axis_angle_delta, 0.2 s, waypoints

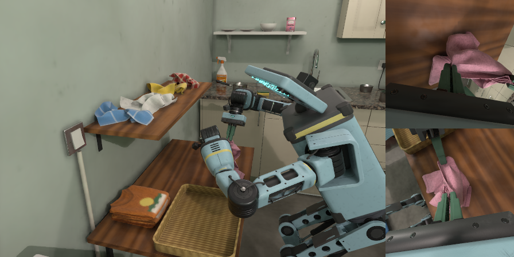R 458 -41 962, 13 50 -86, 97 -26 -1, 5. L 484 81 889, -11 -51 -86, -18 -84 52, 2. Base. Camera 321 1162 1491, 24 -90 -37, -97 -26 -1

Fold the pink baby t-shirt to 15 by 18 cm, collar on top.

right position: 0.0 -0.6 1.1; rotation: 0.98 -0.21 -0.01 3.8; gripper: 0.2
left position: -0.5 0.7 2.9; rotation: -0.92 0.30 -0.26 3.8; gripper: 0.0
